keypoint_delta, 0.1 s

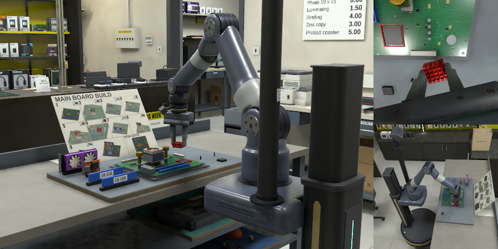R -31 386 1801, 0 100 0, -89 0 46, 37. Base. Camera 469, 0 17 99, 100 0 0

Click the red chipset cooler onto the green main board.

R509494452488500500512500501 B500500500
